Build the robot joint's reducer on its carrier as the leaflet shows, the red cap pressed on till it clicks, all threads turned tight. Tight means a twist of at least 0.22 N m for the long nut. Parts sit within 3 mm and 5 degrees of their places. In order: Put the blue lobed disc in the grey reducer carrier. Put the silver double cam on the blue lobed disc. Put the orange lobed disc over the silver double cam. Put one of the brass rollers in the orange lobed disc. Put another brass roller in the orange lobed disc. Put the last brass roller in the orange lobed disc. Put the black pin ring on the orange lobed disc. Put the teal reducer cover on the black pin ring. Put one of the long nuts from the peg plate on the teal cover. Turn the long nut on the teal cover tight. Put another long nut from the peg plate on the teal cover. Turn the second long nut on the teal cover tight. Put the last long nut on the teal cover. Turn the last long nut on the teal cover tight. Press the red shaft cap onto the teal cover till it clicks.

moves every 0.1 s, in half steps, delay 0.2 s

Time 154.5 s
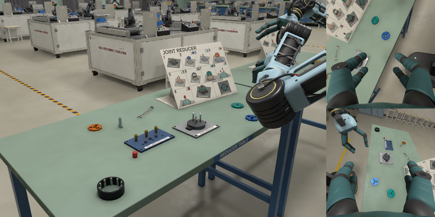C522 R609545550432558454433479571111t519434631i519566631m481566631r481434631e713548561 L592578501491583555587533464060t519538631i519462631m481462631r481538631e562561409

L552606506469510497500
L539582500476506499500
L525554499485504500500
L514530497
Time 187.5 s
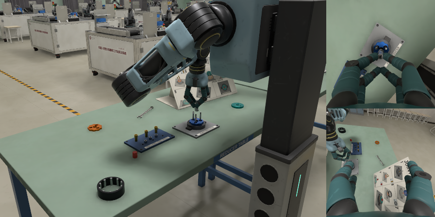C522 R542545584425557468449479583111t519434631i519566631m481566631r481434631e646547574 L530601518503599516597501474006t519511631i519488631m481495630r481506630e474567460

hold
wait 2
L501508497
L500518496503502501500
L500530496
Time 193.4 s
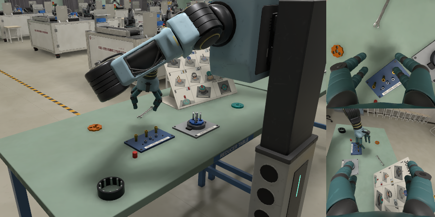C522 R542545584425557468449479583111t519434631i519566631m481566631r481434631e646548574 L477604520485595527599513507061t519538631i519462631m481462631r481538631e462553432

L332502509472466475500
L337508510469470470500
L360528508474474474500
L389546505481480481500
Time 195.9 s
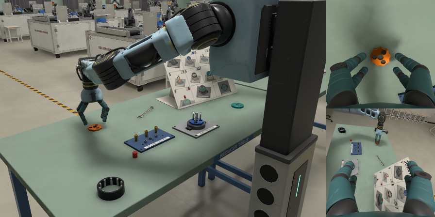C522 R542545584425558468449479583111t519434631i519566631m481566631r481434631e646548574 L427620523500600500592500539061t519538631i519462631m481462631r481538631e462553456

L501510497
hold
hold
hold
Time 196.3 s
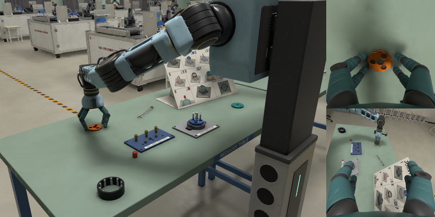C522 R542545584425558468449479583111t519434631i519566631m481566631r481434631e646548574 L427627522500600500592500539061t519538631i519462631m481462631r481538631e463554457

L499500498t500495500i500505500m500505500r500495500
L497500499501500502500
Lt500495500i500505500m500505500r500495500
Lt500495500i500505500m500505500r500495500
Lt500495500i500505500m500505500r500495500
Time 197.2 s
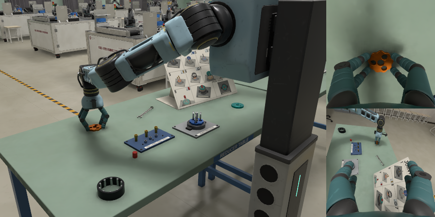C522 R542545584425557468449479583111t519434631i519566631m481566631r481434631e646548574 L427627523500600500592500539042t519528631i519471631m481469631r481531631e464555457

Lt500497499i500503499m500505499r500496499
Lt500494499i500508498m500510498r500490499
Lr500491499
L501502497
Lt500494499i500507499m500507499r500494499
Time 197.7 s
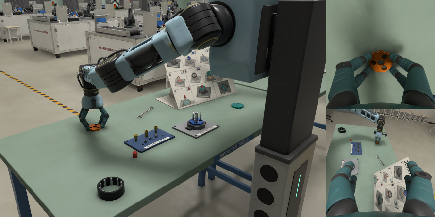C522 R542545584425557468449479583111t519434631i519566631m481566631r481434631e646548574 L427627523500600500592500539035t519526631i519474630m481472631r481528630e464554457

Li500506499m500507499r500494499
Lt500494499i500507499m500508499r500492499
L501506497t500494498i500508498m500509498r500492498
Lt500494499i500509498m500510498r500490498
Lt500493498i500511497m500512497r500489497
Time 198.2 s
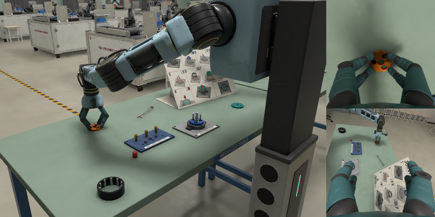C522 R542545584425557468449479583111t519434631i519566631m481566631r481434631e646548574 L427626523499600500592500539027t519522630i519478630m481476630r481525630e463554457

Lt500492498i500512497m500513497r500488497
Lt500491497i500513496m500515496r500486496
Li500515496m500516496r500485496
Lt500489497i500516495m500517495r500484495
Li500517494m500519494r500482495
Lt500488496i500519493m500520493r500481494
Lt500487496i500520493m500521493r500480494
Lt500486495i500521492m500522492r500478492
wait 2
L501482497502500503500
L501456497508500509500e485486462
L501418494519500521500e475476425
L505392492528500532500
L509384492533500536500
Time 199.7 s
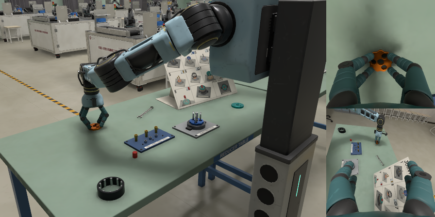C522 R542545584425558468449479583111t519434631i519566631m481566631r481434631e646548574 L427624523497600502592502539027t519521630i519479630m481476630r481524630e463554455

L507392493532500534500
L505414497524500525500
L502438499515500516500
L502464499
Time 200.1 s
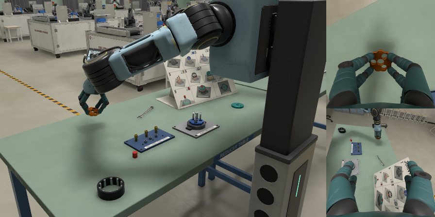C522 R542545584425557468449479583111t519434631i519566631m481566631r481434631e646548574 L427606522478596518591513540027t519521630i519479630m481476630r481524630e459549439

L502482499
hold
hold
hold
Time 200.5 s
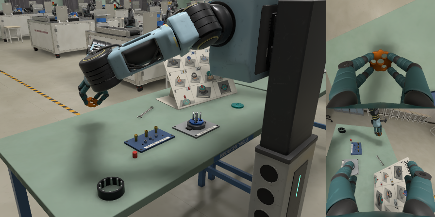C522 R542545584425557468449479583111t519434631i519566631m481566631r481434631e646548574 L427598522471593524590517541026t519521630i519479630m481476630r481524630e459547434

B499500501
B491496510
B477490526
B465483541
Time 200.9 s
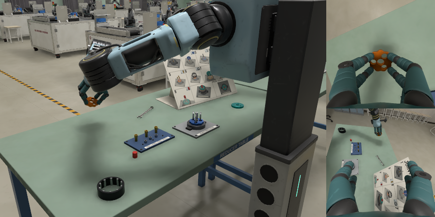C522 R541545584425558468449479583111t519434631i519566631m481566631r481434631e646548574 L427598522471593524590517541026t519521630i519479630m481476630r481524630e459547434

B459480547
B462482544
B472487532
B487494515
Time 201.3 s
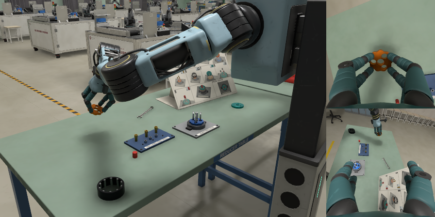C522 R544545574428558461440479577111t519434631i519566631m481566631r481434631e649548576 L436598501469593521585517550026t519521630i519479630m481476630r481524630e477547416

hold
hold
hold
hold
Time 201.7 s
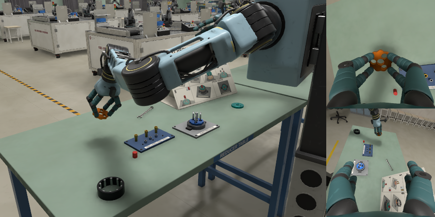C522 R545545570431557456436479574111t519434631i519566631m481566631r481434631e650547578 L442598491468593519582517555027t519521630i519479630m481476630r481524630e488547409

hold
hold
hold
hold
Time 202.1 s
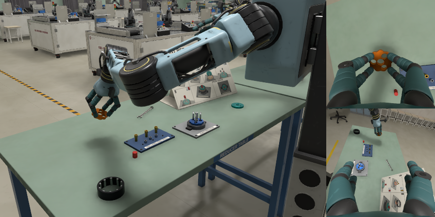C522 R546545570431557456436479574111t519434631i519566631m481566631r481434631e650548578 L442598490468593519582517555027t519521630i519479630m481476630r481524630e488547408

hold
hold
hold
L527498508497506499500
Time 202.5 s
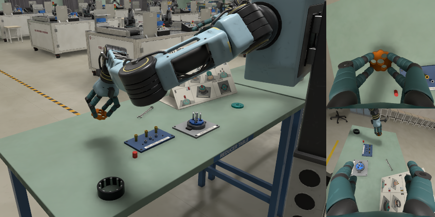C522 R545545570431558456436479574111t519434631i519566631m481566631r481434631e650548578 L442598491468593519582517555027t519521630i519479630m481476630r481524630e488547409

L556500517494514501500
L592500530491526500500
L618498540488538498500
L637498545488550498500
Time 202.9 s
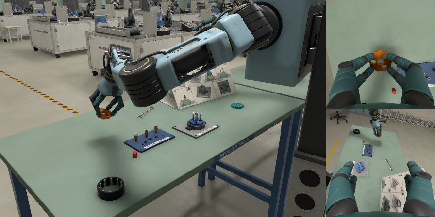C522 R545545570431558456436479574111t519434631i519566631m481566631r481434631e650548578 L447598492469593519584518551027t519521630i519479630m481476630r481524630e488547409

L648498549492560501500
L652500549493568503500e499512527
L653500551495574504500
L653498551493578505500
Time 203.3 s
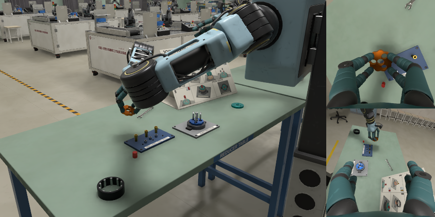C522 R545545570431558456436479574111t519434631i519566631m481566631r481434631e650548578 L469598500474594521595521524026t519521630i519479630m481476630r481524630e488550411

L655498550491578504500
L653498551481576502500
L649498553471572498500
L648502553461568491500e516508646
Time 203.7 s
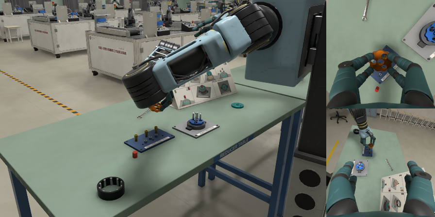C522 R545545570431558456436479574111t519434631i519566631m481566631r481434631e650548578 L495598509482595527595524480026t519521630i519479630m481476630r481524630e488552418

L644506551457564486500
L631520545461554486500
L610532537471542489500
L573542523483528492500
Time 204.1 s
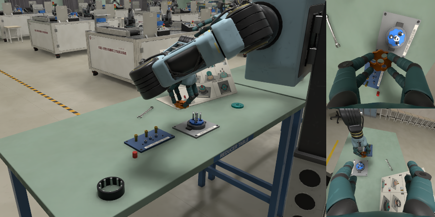C522 R545545570431558456436479574111t519434631i519566631m481566631r481434631e650547578 L519599518494599510581511442026t519521630i519478630m481476630r481524630e490555440

L542542510493518494500
L516530502
hold
hold
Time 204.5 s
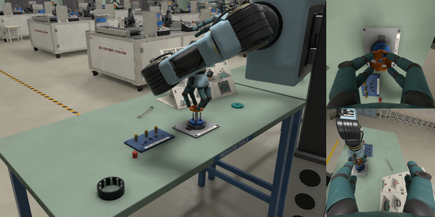C522 R545545570431557456436479574111t519434631i519566631m481566631r481434631e650547578 L532606522499600500570501429026t519521630i519478630m481476630r481524630e496557454

hold
hold
hold
hold
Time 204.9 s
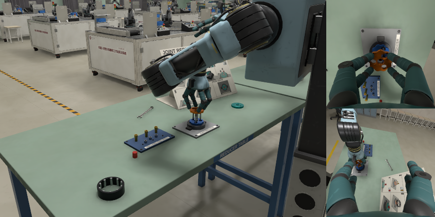C522 R545545570431557456436479574111t519434631i519566631m481566631r481434631e650548578 L532607522500600500569501428026t519521630i519478630m481476630r481524630e497558454

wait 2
L498508496500502500500
L498518496501504497500
L498530496
L498536496
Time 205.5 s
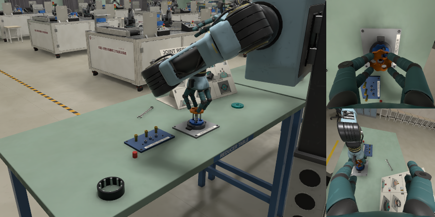C522 R545545570431557456436479574111t519434631i519566631m481566631r481434631e650548578 L532608522500600501569501428027t519521630i519478630m481476630r481524630e497558454

L498532496
L498526496
hold
L501506497
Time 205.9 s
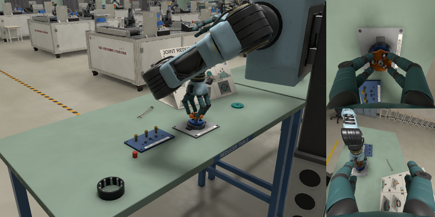C522 R545545570431557456436479574111t519434631i519566631m481566631r481434631e650548578 L531614522501600501568500427027t519521630i519478630m481476630r481524630e498559453

hold
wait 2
L501500497503500501500
L503500497
L503502497
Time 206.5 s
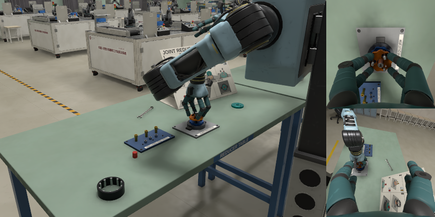C522 R545545570431557456436479574111t519434631i519566631m481566631r481434631e650548578 L531615522501600501568500427027t519521630i519478630m481476630r481524630e498560452

L501504497
L501508497
L502512499
L501514497
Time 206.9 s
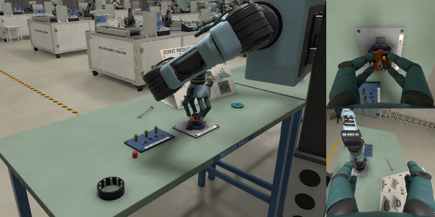C522 R545545570431557456436479574111t519434631i519566631m481566631r481434631e650548578 L531616522500600502568501427027t519521630i519478630m481476630r481524630e498560452

L501514497
L501510497
L501506497
hold
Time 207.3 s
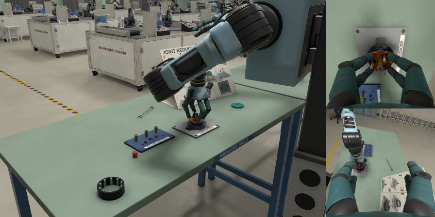C522 R545545570431557456436479574111t519434631i519566631m481566631r481434631e650548578 L532618522500600502568501427027t519521630i519478630m481476630r481524630e499561452

L499504498
hold
L499498498
hold
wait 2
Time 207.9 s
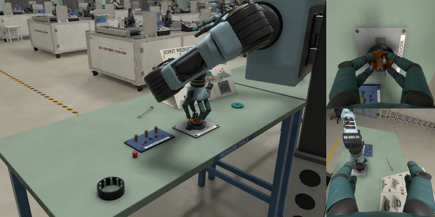C522 R545545570431557456436479574111t519434631i519566631m481566631r481434631e650548578 L532618522500600502568501427026t519521630i519478630m481476630r481524630e499561452

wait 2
L501500497t499488496i500520493m500521493r500480494
Lt499497499i500509497m500510497r500491498
Lt499508501i500494500m500496500r500504500
Lt499513501i500488501m500490501r500510501
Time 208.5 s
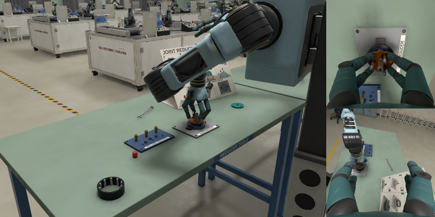C522 R545545570431557456436479574111t519434631i519566631m481566631r481434631e650548578 L531618522500600502568501427027t519521630i519478630m481476630r481524630e499561452

Lt500513501i500486501m500488501r500511501
Li500491501m500492501
Lt500502500m500497500r500503500
Li500499500
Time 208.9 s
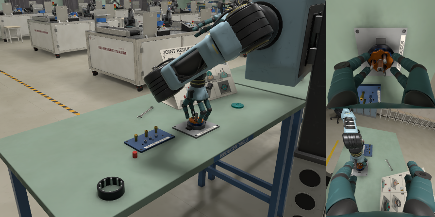C522 R545545570431557456436479574111t519434631i519566631m481566631r481434631e650548578 L532618522500600502568501427049t518533631i519468631m481467631r481533631e499561452

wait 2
L501472497t500489500i500511500m500511500r500489500
L498446494501504502500t500488500i500512500m500512500r500488500
L481424491504520505500t500488500i500512500m500512500r500488500
L459422485509540507500t500497499i500504499m500505499r500496499
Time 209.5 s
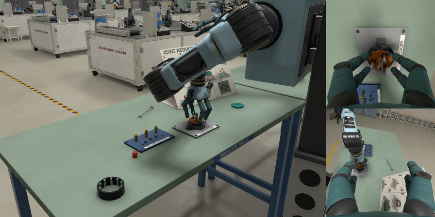C522 R545545570431557456436479574111t519434631i519566631m481566631r481434631e650548578 L532617522500600502568501427048t518532631i519468631m481468631r481532631e499561452

L438440479516556511500t500492498i500512497m500512497r500488497
L428462475520566515500t500498500i500504499m500504499r500496499
L425482474520572520500t500493499i500511497m500511497r500489497
L425492474514576522500t500500501i500502500m500502500r500499500
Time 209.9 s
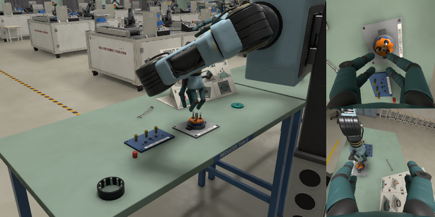C522 R545545570431557456436479574111t519434631i519566631m481566631r481434631e650548578 L524605520497600509550509414021t518519630i519482630m481482630r481518630e493556448

L426496476508578523500t500494498i500510497m500510497r500490497
L427498477499578522500t500503501i500494502m500494502r500505502e474458455
L428500479494578520500e478458464
L428500479488578518500
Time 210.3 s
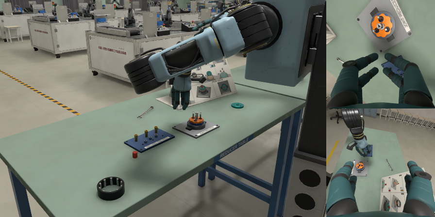C522 R545545570431557456436479574111t519434631i519566631m481566631r481434631e650548578 L512603517491598519506520402010t518515629i519489628m481489628r481511628e487550437

L425504478483578516500
L424508476477576512500
L427518477478570510500
L433528481482562508500
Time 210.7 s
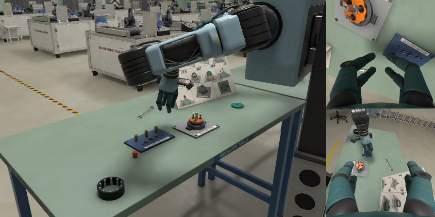C522 R545545570431557456436479574111t519434631i519566631m481566631r481434631e650548578 L501603514489598518466513407021t518519631i519481631m481482631r481518631e484543431

L452536484489548505500
L469538489493534505500
L486528493497520503500
hold
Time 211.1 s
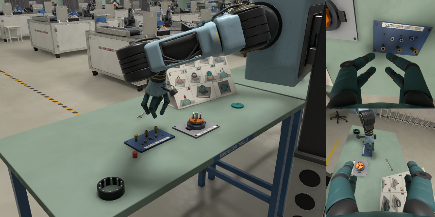C522 R545545570431557456436479574111t519434631i519566631m481566631r481434631e650548578 L489609510491599510432501426022t518519631i519481631m481481631r481518631e483541430

hold
hold
hold
L502512499
L501524502
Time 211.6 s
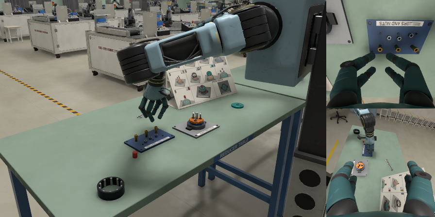C522 R545545570431557456436479574111t519434631i519566631m481566631r481434631e650548578 L488611510490599510428500431022t518519631i519481631m481481631r481518631e483542430

L501540502
L501546502500502500500
L500544500
L500534500
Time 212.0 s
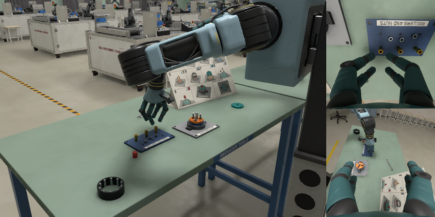C522 R545545570431557456436479574111t519434631i519566631m481566631r481434631e650548578 L488616511490599510428500431022t518519631i519481631m481481631r481518631e484543431

L499520498
L499508498
hold
hold
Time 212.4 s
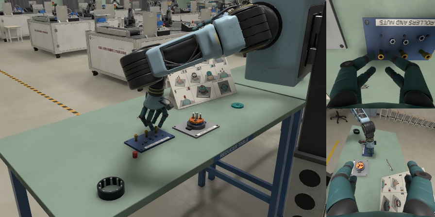C522 R545545570431558456436479574111t519434631i519566631m481566631r481434631e650548578 L488621511490599510427500431022t518519631i519481631m481481631r481518631e485546432

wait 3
Lt500495500i500504500m500504500r500496500
L499498498499498498500
Lt500495500i500504500m500504500r500496500
Lt500495500i500504500m500504500r500496500
Lt500495500i500504500m500504500r500496500
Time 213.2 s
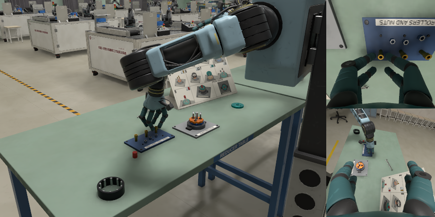C522 R545545570431557456436479574111t519434631i519566631m481566631r481434631e650548578 L488621511490599510428500431016t518515631i519483631m481483631r481516631e485546432

Lt500495500i500504500m500504500r500496500
Lt500501500i500499500m500504500r500496500
L501500497m500504500r500496500
Lm500504500r500496500
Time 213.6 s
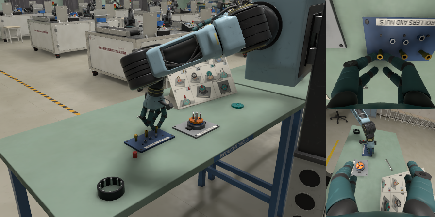C522 R545545570431557456436479574111t519434631i519566631m481566631r481434631e650548578 L487621511491599510428500431010t518511631i519485631m481487631r481512631e485546432

Lm500504501r500496501
Lm500504500r500496500
Lt500495499i500507498m500505498r500495498
Lt500488495i500517493m500515492r500486492
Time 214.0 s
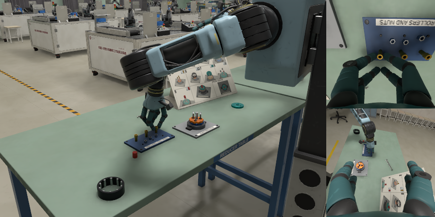C522 R545545570431557456436479574111t519434631i519566631m481566631r481434631e650548578 L487621511491599510428500431012t518513631i519484631m481492631r481507631e485546432

Lt500499500i500502500m500503499r500497499
Lt500494497i500510496m500512495r500489495
Lt500488494i500519491m500521489r500480489
Lt500484492i500525487m500525485r500475485
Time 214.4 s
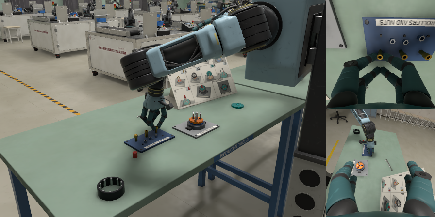C522 R545545570431557456436479574111t519434631i519566631m481566631r481434631e650548578 L487621511491599510428500431008t518511631i519486631m481494631r481506631e485546432

hold
hold
L501474497500508500500
L504446498500518500500e489470494
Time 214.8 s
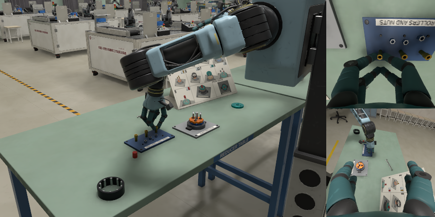C522 R545545570431557456436479574111t519434631i519566631m481566631r481434631e650548578 L487621511491599510428500431007t518510630i519487631m481495631r481505631e485546432

L511422500501536502500
L522412501501554506500
L537416506502568510500
L550428509506574515500
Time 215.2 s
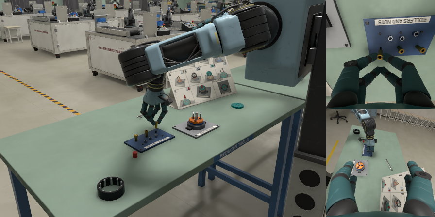C522 R545545570431557456436479574111t519434631i519566631m481566631r481434631e650548578 L488616511491599510424500435007t518510630i519487631m481495631r481505631e483542431

L560448513507578517500
L567464514507578517500
L572480515503578516500
L573488516499578513500
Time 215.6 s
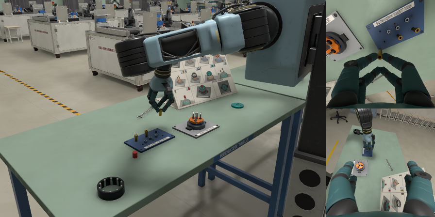C522 R545545570431557456436479574111t519434631i519566631m481566631r481434631e650548578 L495602513489598517404494473007t518510630i519487631m481495631r481505631e482537430

L573494516497580512500e502488539
L571498517493580509500e501484543
L573500516492580508500e506488548
L573500516489580505500
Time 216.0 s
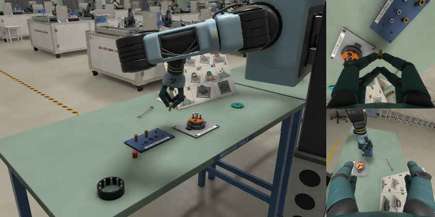C522 R545545570431557456436479574111t519434631i519566631m481566631r481434631e650548578 L507600516490597522403486518007t518510630i519487631m481495631r481505631e482536434

L573498516485578500500
L573498516482578495500
L574500520480576489500
L579504520479574487500
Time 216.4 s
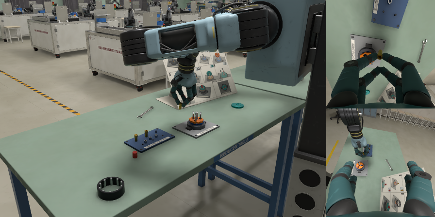C522 R545545570431557456436479574111t519434631i519566631m481566631r481434631e650547578 L519600519497598519422485561007t518510630i519487631m481495631r481505631e483534443

L579510520483570486500
L575516517488562488500
L558524512494546492500
L538528507498532494500
